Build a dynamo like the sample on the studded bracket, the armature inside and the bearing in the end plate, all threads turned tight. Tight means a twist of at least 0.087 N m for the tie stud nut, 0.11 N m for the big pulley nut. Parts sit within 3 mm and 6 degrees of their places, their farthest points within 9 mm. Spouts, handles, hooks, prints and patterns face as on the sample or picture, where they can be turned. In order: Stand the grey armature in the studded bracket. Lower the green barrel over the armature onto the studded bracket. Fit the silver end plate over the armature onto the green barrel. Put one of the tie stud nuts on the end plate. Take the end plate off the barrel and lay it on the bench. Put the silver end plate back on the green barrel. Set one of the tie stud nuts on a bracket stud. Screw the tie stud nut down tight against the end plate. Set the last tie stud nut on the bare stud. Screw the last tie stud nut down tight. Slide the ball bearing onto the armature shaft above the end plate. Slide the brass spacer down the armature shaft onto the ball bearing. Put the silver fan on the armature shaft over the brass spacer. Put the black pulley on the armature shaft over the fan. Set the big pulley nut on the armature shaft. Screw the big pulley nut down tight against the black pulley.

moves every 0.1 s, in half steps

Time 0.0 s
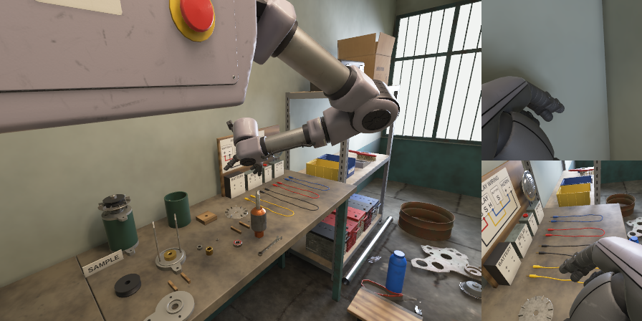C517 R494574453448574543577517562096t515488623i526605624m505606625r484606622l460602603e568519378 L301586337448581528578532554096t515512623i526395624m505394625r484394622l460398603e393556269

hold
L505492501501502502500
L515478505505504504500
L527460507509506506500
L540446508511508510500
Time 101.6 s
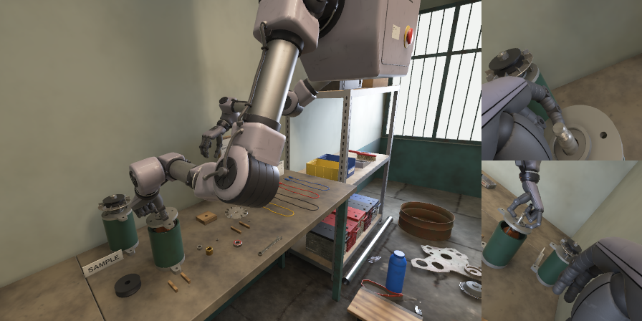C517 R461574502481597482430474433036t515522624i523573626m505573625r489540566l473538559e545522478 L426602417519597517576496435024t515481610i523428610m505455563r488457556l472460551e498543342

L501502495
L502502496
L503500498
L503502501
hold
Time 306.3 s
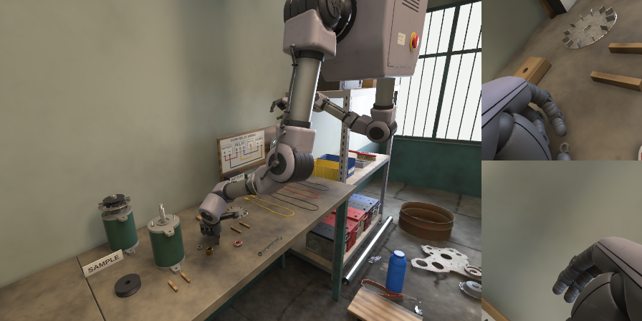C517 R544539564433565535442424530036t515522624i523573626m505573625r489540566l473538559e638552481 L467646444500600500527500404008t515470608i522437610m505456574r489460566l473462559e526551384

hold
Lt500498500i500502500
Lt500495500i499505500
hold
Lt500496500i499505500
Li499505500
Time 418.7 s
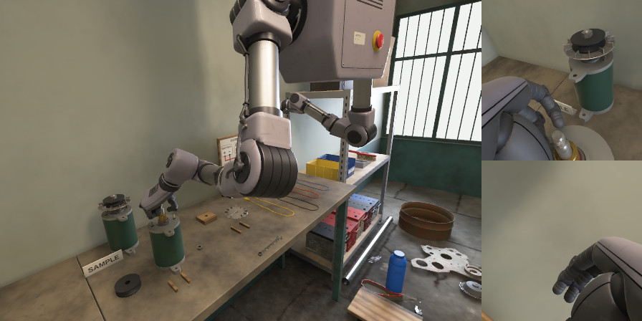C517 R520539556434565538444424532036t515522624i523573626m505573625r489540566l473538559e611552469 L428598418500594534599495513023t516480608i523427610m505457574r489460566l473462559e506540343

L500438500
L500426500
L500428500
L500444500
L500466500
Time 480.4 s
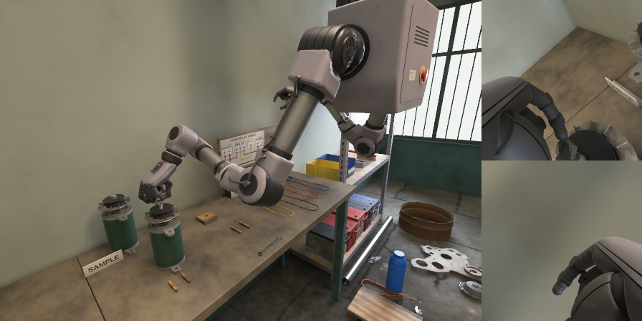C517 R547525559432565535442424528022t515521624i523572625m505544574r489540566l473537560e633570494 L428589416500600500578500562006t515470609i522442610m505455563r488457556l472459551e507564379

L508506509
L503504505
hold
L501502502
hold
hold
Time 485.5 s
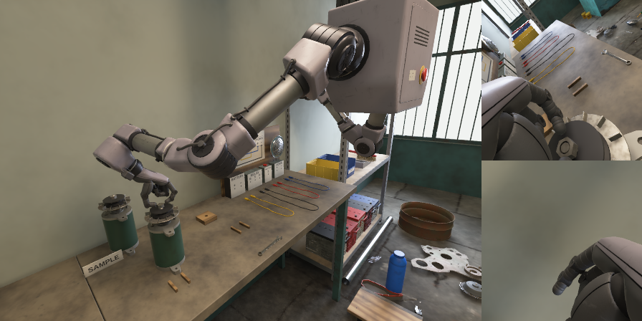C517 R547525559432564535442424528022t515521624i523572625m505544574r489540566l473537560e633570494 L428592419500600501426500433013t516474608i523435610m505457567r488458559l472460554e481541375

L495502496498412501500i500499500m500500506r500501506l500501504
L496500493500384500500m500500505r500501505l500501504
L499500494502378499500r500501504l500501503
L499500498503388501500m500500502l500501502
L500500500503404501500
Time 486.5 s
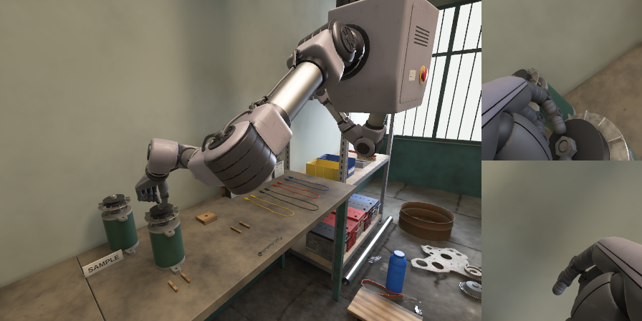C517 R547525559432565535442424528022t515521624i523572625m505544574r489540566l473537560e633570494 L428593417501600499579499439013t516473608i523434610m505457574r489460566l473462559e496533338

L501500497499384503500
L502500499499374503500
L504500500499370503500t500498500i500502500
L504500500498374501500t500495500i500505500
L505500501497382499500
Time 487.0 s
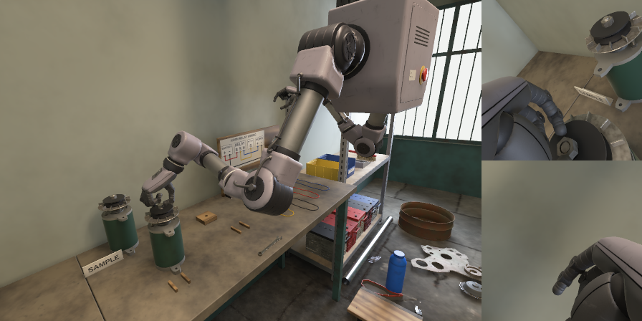C517 R548525559432565535442424529022t515521624i523572625m505544574r489540566l473537560e633570494 L428593416500600501590500543010t515472609i522437610m505457574r489460566l473462559e510562368

L505500504497424499500t500501500i500505500
Li499505500
L502502496497494499500i500505500
L502500499497504499500t500497499i500503498r500500499
L498500501499546498500t501492497i500505496m500500497r500500497l500500498
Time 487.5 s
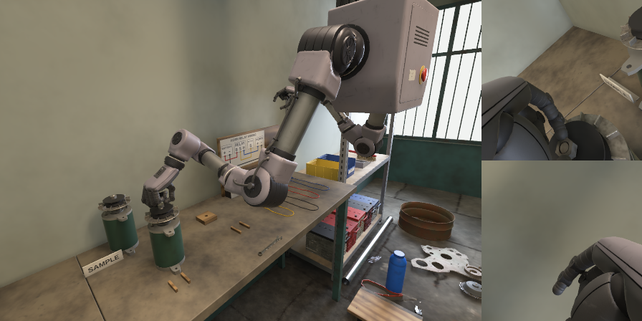C517 R547525559432564535442424528022t515521624i523572625m505544574r489540566l473537560e633570494 L428593417500600500581500558007t516471608i522441610m505457574r489460566l473462559e510565381

L497502499500594500500t501489496i499508494
L498502497500622500500t501492497i500507496m500500497r500500497l500500497
L497502499500630500500t501490497i499508496m500500497r500500497
L498502501499632498500i499509496m500500497l500500498
L498502501501626497500m500500497r500500497l500500498
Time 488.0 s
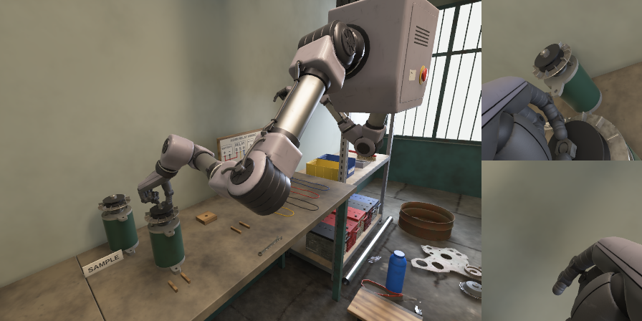C517 R547525559432565534442424528022t515521624i523572625m505544574r489540566l473537560e633570494 L428593417500600498590500457006t515470608i522442609m505456568r489460561l473462555e504548347

L500502500501612497500m500500497l500500498
L500502500502594499500m500500497r500499497l500499498
L499504498502588499500
L499504498502586499500m500500497r500499498l500499498
L499504498500586500500
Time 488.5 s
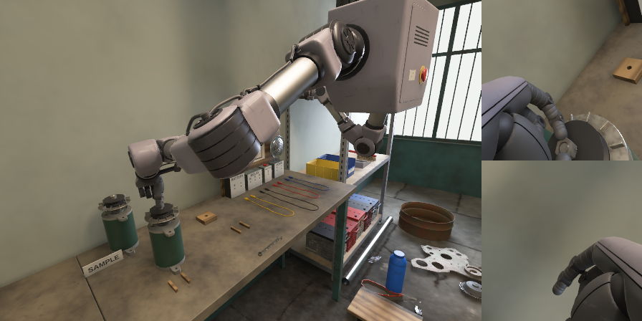C517 R547525559432564535442424528022t515521624i523572625m505544574r489540566l473537560e633570494 L428592418500600499530499405006t516470608i522441609m505456564r488458557l473461552e491526339

L499504498500590500500m500499498r500499498l500499498
L499504498499602498500
L500504500499616498500
L501504502501626497500
L503504501501618497500t501493498i500508497
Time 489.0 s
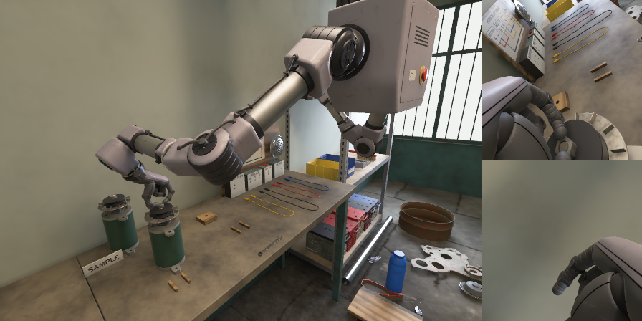C517 R548525559432565535442424528022t515521624i523572625m505544574r489540566l473537560e633570494 L428593419500600500439500421006t516469608i522440609m505455563r488458556l472460551e484539363

L503502501501576497500t500498499i500503499
L500502500499526498500t500501500i500501500
Li500499500
Lt500502500i500499500
Lt500502500i500498500
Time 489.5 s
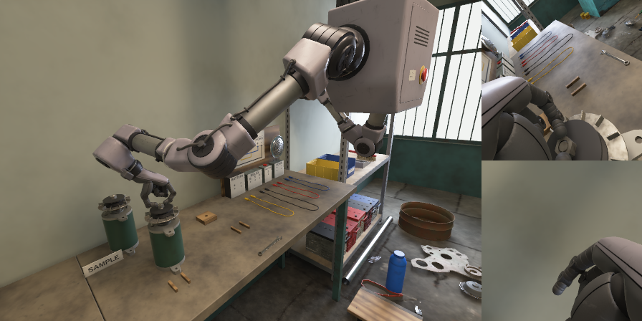C517 R547525559432565535442424528022t515521624i523572625m505544574r489540566l473537560e633570494 L428593419500600500424500435008t516470608i522439609m505455563r488458556l472460551e481541375

Lt500504500i500496500
Li500495500
Lm500501503r500501503l500501502
L500500500500492500500m500501506r500501505l500501504
L497502499499454503500m500500506r500501505l501502505
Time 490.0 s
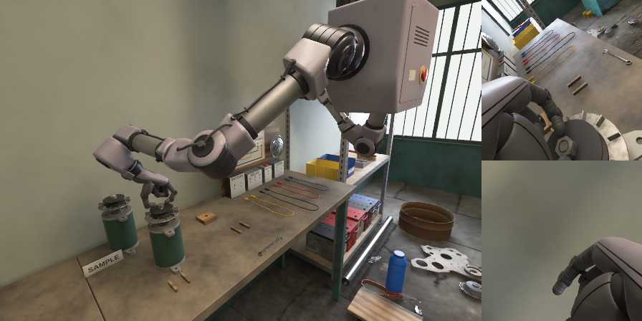C517 R547525559432564535442424528022t515521624i523572625m505544574r489540566l473537560e633570494 L428593419500600500427500432013t516474608i523434609m505457567r488459559l473461554e481541375

L496502498499412503500m500500506r500501506l500501505
L499500494501386502500m500500506r500501505l500501504
L498498497503382501500r500501504l500500503
L499498498503390501500l500500502
L500500500505402501500
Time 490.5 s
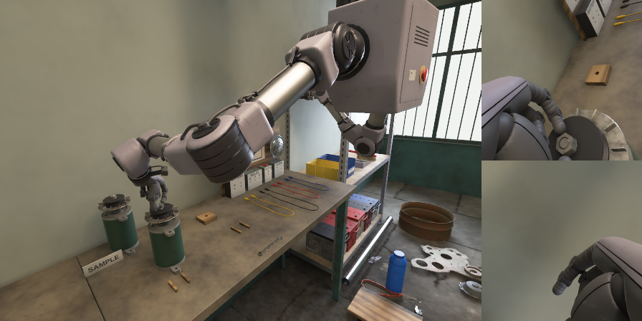C517 R547525559432565534442424528022t515521624i523572625m505544574r489540566l473537560e633570494 L427593418500600498513498401013t516474608i523434609m505456574r489460566l473462559e488531345

L503500501504410502500
L503500501504414502500
L503498501504414502500
L503500501503410501500
L502500499501396502500
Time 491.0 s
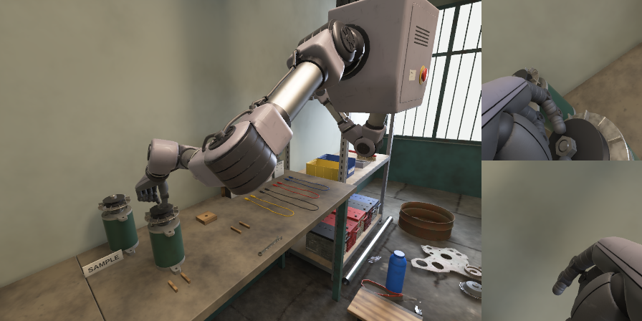C517 R547525559432565535442424528022t515521624i523572625m505544574r489540566l473537560e633570494 L428593417501600500579499439013t516474608i523434609m505456574r489460566l473462559e497533338

L502500499499380503500
L503500498499372503500
L503500498500372500500t500498500i500502500
L504500500498370501500t500495500i500504500
L505500501497384499500i500504500
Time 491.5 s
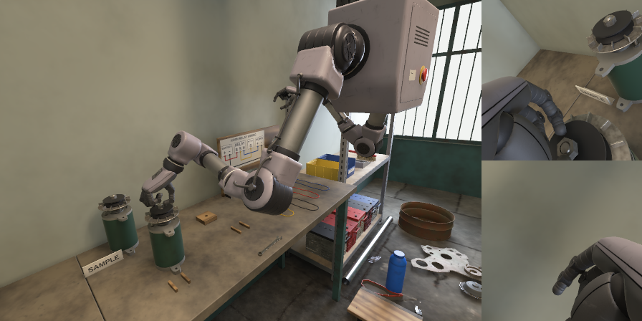C517 R547525559432565535442424528022t515521624i523572625m505544574r489540566l473537560e633570494 L428593417500600501590500544010t515472608i522437609m505456574r489460566l473462559e510563369

L505500504497430499500t500501500i500504500
Li500504500
L501502497497494499500i500505500
L502500499498508501500i500505500
L498500501500552500500t500498500i500501500
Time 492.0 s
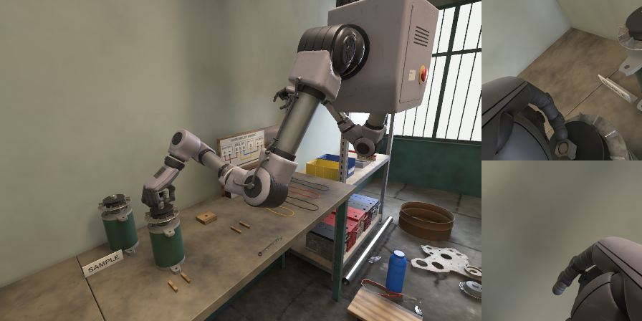C517 R547525559432564535442424528022t515521624i523572625m505544574r489540566l473537560e633570494 L428593417499600500582500557009t515473608i522441610m505456574r489460566l473462559e510565380

L497502499500598500500t501495499i500503498m500500499r500500499l500500499
L497502499500622500500m500500497r500500497l500500498
L499502503500626500500t500495499i500504498l500500497
L499502503500628500500m500500497
L499502503502624499500m500500498r500499498l500499498
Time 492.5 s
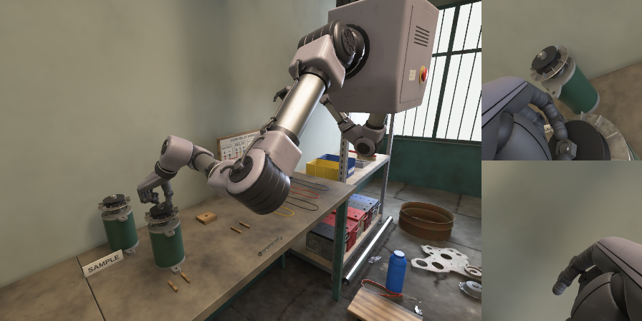C517 R547525559432565534442424528022t515521624i523572625m505544574r489540566l473537560e633570494 L427593417499600499590500455007t515471608i522441609m505456570r489460563l473462556e504547346

L501502502502610499500
L501502502502596499500m500500499
L500502500501588497500
L500502500499586498500
L500502500500588500500
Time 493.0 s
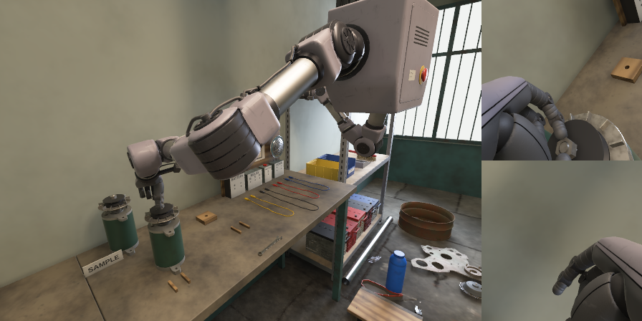C517 R547525559432564535442424528022t515521624i523572625m505544574r489540566l473537560e633570494 L427593418499600499527499404006t515470608i522441609m505456569r489459561l473461555e491527339

L500502500500594500500
L500502500501606497500
L501502502501618497500
L503502501499626498500
L504502502499610498500t500498500i500504499
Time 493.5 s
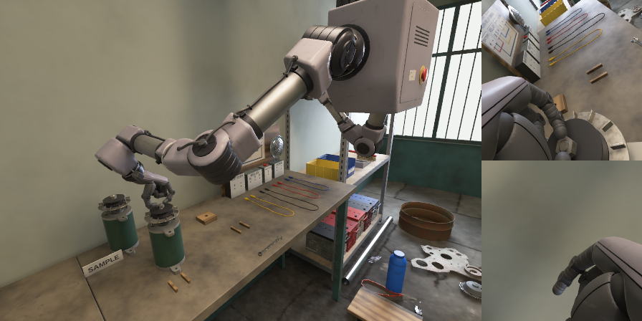C517 R547525559432564535442424528022t515521624i523572625m505544574r489540566l473537560e633570494 L428593419499600500436499423006t515469608i522440609m505456569r489459561l473461555e483539364

L503500501499564498500t501500500i500501500
L502502499499522498500t500501500i500499500
L501504497
Lt500502500i500499500
Lt500502500i500499500
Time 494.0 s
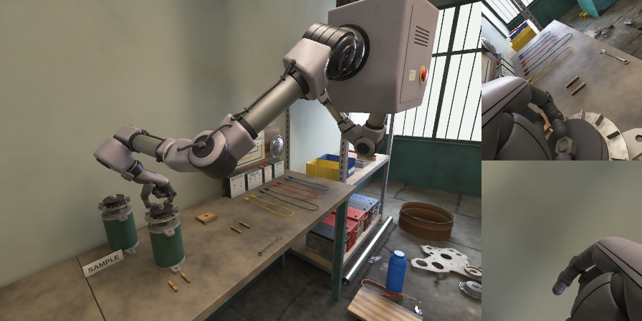C517 R547525559432564535442424528022t515521624i523572625m505544574r489540566l473537560e633570494 L428593419500600500423500436008t516471608i522439609m505456569r489459561l473461555e481541376

Lt500504500i501496500
Lt500503500
Lt500501500i500496500m500500502r500500501l500500501
L500498500500486500500m500500503r500501503l500501503
L497500499500442500500m500500504r500501504
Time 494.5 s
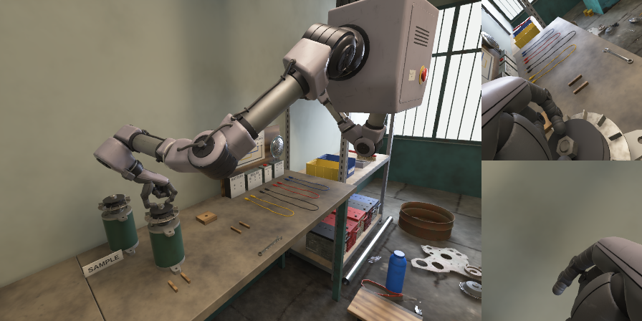C517 R547525559432564535442424528022t515521624i523572625m505544574r489540566l473537560e633570494 L428593419500600500428500430013t516473608i523434609m505456571r489460563l473462557e481541375

L497500495500402500500l500501502
L498500492500382500500m500500502l500500501
L500500496503384501500r500500501l500500501
L500500500503394501500t500500501
L502498499503406501500
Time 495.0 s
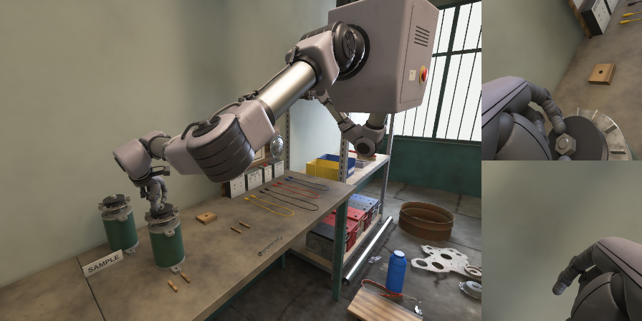C517 R547525559432565534442424528022t515521624i523572625m505544574r489540566l473537560e633570494 L427593418501600498517498402013t516473608i523434609m505456574r489460566l473462559e489530344

L501498502504412502500
L503498501504414502500
L503500501504412502500
L502500499501406502500
L501502497499392503500
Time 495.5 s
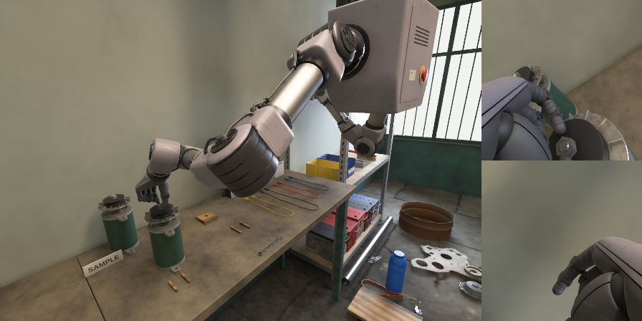C517 R547525559432565535442424528022t515521624i523572625m505544574r489540566l473537560e633570494 L428593417501600500582499443013t516473609i523434609m505456574r489460566l473462559e497534338

L501500497499378503500
L503500498499374503500
L503500498498372501500t500497500i500502500
L507500500499372498500t500495500i500505500
L507500503497394499500
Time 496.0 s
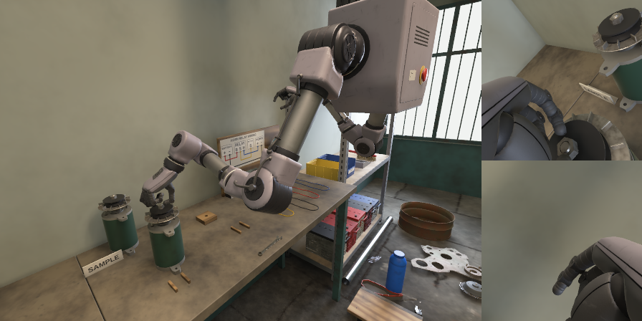C517 R548525559432565535442424528022t515521624i523572625m505544574r489540566l473537560e633570494 L429593417500600502588499548009t515471609i522437609m505456574r489460566l473462559e510563370

L504500502497442499500t500502500i499505500
Li499505500
L501502497497496499500i499505500
L501502502497514499500t500498499i500501499
L499502503499562498500t501494498i500502498m500500498r500500498l500500499
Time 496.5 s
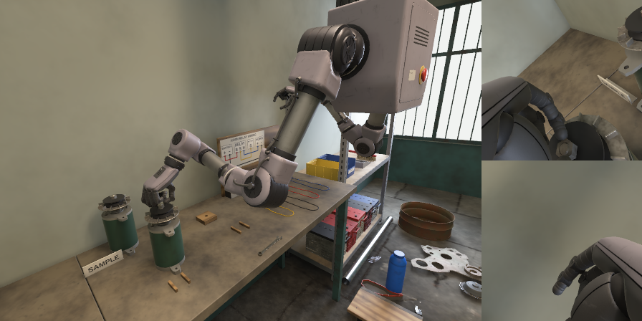C517 R547525559432564535442424528022t515521624i523572625m505544574r489540566l473537560e633570494 L428593417500600500584500555008t515472608i522441609m505456574r489460566l473462559e510565380

L497502499499604498500m500500497r500500497l500500498
L498502497500624500500t501495499i500504499m500500497
L498502501500630500500t500495499m500500497r500500497l500500498
L499502503502628499500t500494498i500504498m500500497l500500498
L499502503502622499500t500493498i500506498m500500497r500499498l500500498
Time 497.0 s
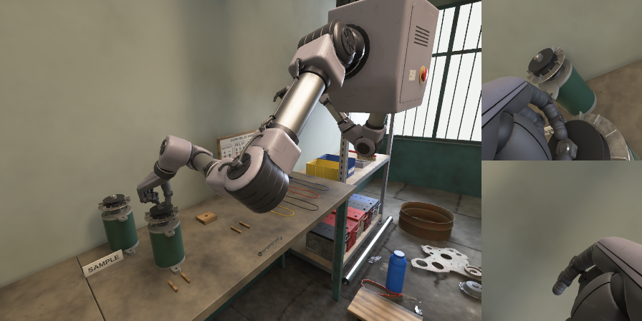C517 R547525559432565534442424528022t515521624i523572625m505544574r489540566l473537560e633570494 L428593417500600499587500451006t516470608i522441609m505456569r489460561l473462556e503546345

L501502502502606499500m500500497r500499498l500499498
L500502500502594499500t501492498i500507497r500499498l500499498
L500504500501588497500t501492497i499508496m500499498r500499498l500499498
L499504498499588498500
L500502500500586500500t501491496i499509495m500499498r500499498l500499498
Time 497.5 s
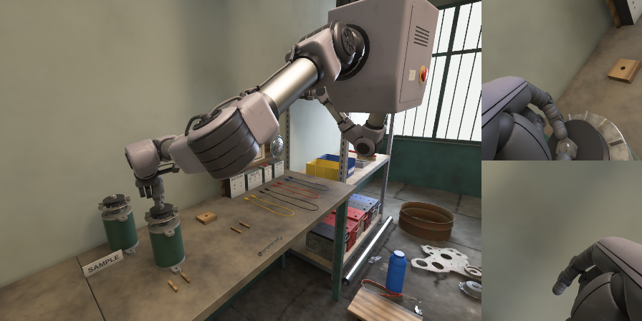C517 R547525559432564535442424528022t515521624i523572625m505544574r489540566l473537560e633570494 L428593418500600499525499403006t515470608i522441609m505455566r488458559l473461553e490527339

L500502500500594500500
L500502500502610499500
L501502502501620497500t501491496m500500498r500499498l500499499
L503502501499628498500
L503502501499604498500t501495498i500506497m500500499r500500499
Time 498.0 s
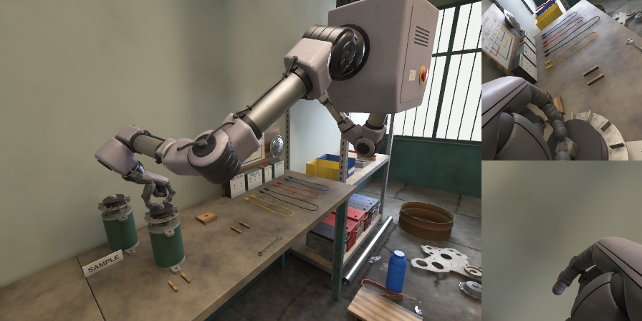C517 R547525559432564535442424528022t515521624i523572625m505544574r489540566l473537560e633570494 L428593419499600500433500426006t515469608i522441609m505455563r488457556l472460551e483540366

Lt500499500i500501500m500500501r500501501l500501501
L500500500t500501500i500499500
hold
Lt500502500i500499500
Lt500502500i500498500
Lt500504500i500495500m500500501r500500501
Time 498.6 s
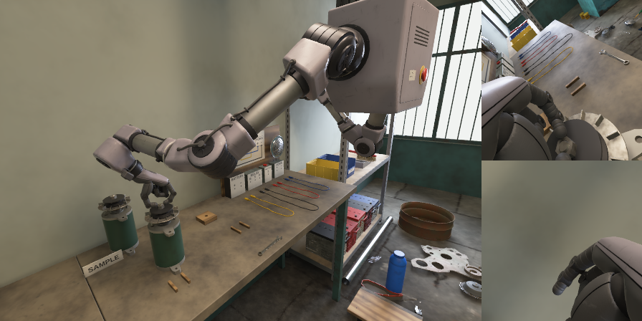C517 R547525559432565535442424528022t515521624i523572625m505544574r489540566l473537560e633570494 L428593419500600500424500435008t515470608i522439609m505455564r488458557l472461552e481541376

Lt500503500m500501505r500501505l500501503
Lm500501507r500502506l500501505
L500502500500478500500m500501507r500502506l500501505
L496502498501434502500m500500505r500501504l500501504
L496502493501396502500m500500503
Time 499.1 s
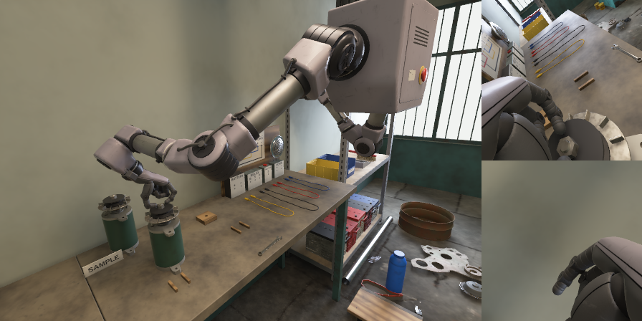C517 R547525559432564535442424528022t515521624i523572625m505544574r489540566l473537560e633570494 L428593419500600499438499422012t515473608i523435609m505456572r489460564l473462558e482540368

L498500492500380500500t500500501r500500502
L499500498503382501500
L500500500504394500500
L503500501505408501500i500499501
L501500502503410501500
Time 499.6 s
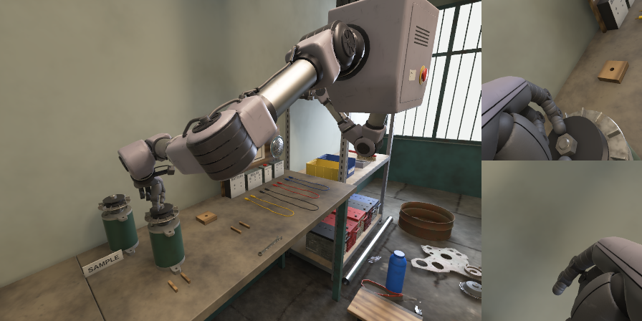C517 R547525559432565534442424528022t515521624i523572625m505544574r489540566l473537560e633570494 L427593417501600499529499404013t515473609i523434609m505456574r489460566l473463559e490527340

L504498502503414501500
L503498501504414502500
L502500499501402502500
L502502496501386502500
L502500499499376503500
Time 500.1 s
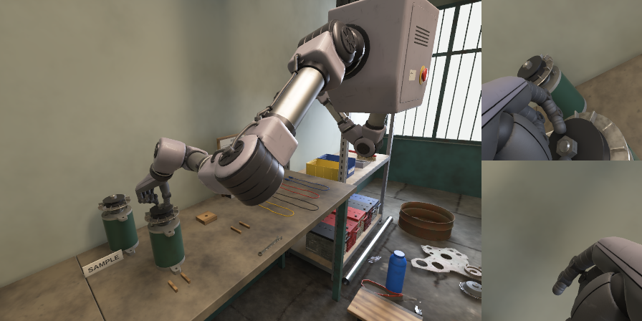C517 R547525559432565535442424529022t515521624i523572625m505544574r489540566l473537560e633570494 L428593417501600501591499458013t515473609i523434610m505456574r489460566l473463559e502543342

L503500498498374501500i500501500
L504500500497370499500t500496500i500504500
L505500501497370499500t500495500i499506500
L507500503497404499500t500498500i499506500
Lt501502499i500506499
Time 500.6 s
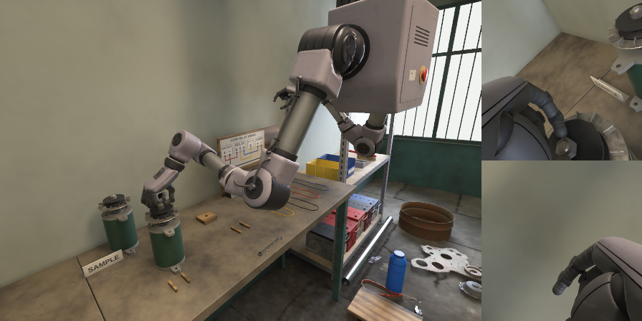C517 R548525559432564535442424528022t515521624i523572625m505544574r489540566l473537560e633570494 L429593417500600502582499557007t515470609i522439610m505456574r489460566l473463559e510565379

Lt501502499i500501499
L502502499498498501500t501497498i500504497m500500499r500500499
L499500503500526500500t500496499m500500497r500500497l500499498
L496500500500576500500t500496499i500504498l500500498
L496502498498612501500m500500497r500500497l500500498
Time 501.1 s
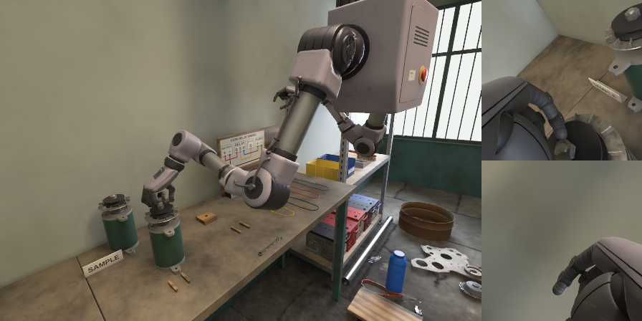C517 R547525559432564535442424528022t515521624i523572625m505544574r489540566l473537560e633570494 L428593417500600501591500542006t515470608i522441608m505456571r489460564l473462557e510564373

L499502498498628501500t501495499i500504499m500500498r500499498l500500498
L498502501500628500500m500500497r500499498
L498502501502628499500t500493498i499505498r500499498l500499498
L500502500502616499500i499506498m500500497r500499497l500499498
L500502500502600499500
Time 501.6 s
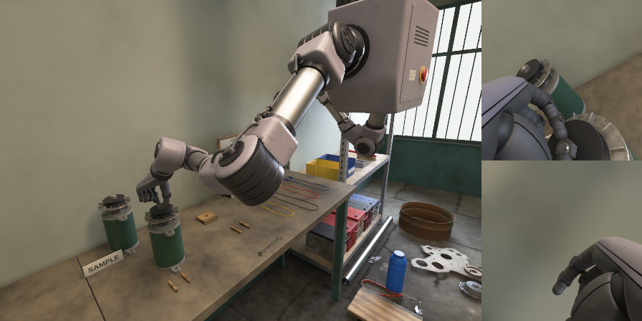C517 R547525559432564534442424528022t515521624i523572625m505544574r489540566l473537560e633570494 L428593418500600499578500438006t516470608i522442609m505456567r488459560l473461555e499537339

L500504500502592499500t501492497i500507497l500499498
L499504498501590497500
L499504498500588500500t501491496i499508496m500499498r500499498
L499504498500588500500
L499504498500598500500t501490496i499509496m500499498r500499498l500500499
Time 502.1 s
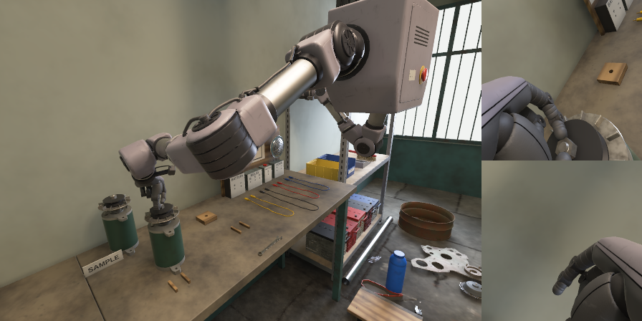C517 R548525559432565535442424528022t515521624i523572625m505544574r489540566l473537560e633570494 L428593418500600500511500401006t516470608i522441609m505455565r488457557l472460553e489529343

L500502500500610500500
L501502502500620500500
L501504502499624498500t501492497m500500499l500499499
L501502502499592498500t501496499i500504499
Lt500501500i500501500m500500501l500500501
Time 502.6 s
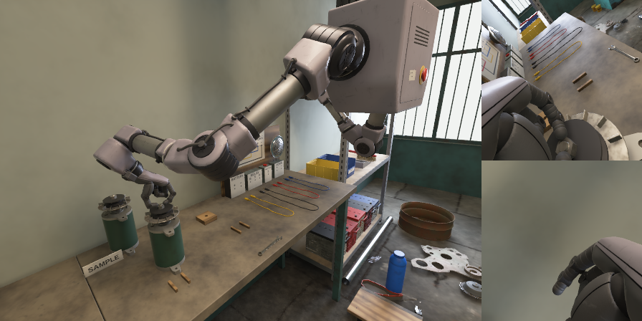C517 R547525559432564535442424528022t515521624i523572625m505544574r489540566l473537560e633570494 L428593419500600501426500433006t516469608i522441609m505455563r488457556l472460551e481541373

Li500499500m500500501l500501501
Lt499501500
Lt500502500i500498500
Lt500503500i500497500
Lt500504500i500495500
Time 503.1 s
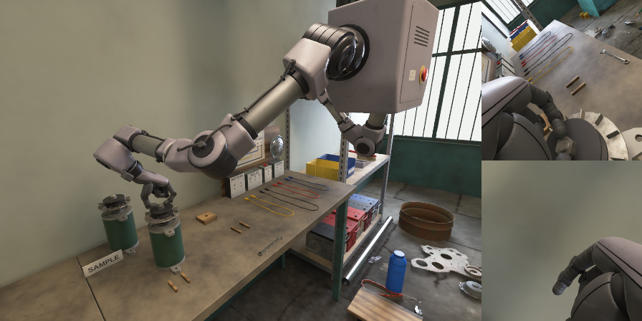C517 R547525559432565535442424528022t515521624i523572625m505544574r489540566l473537560e633570494 L428593419500600500423500436009t516471608i522438609m505455564r488457556l472461552e481541376

Lt500502500m500501502r500501502l500500501
L500500500500486500500m500501505r500501505l500501504
L497500499500444500500m500500506r500502506l500501505
L497502495500404500500m500500506r500502506l500501504
L498500492500384500500m500501505r500501504l500501503
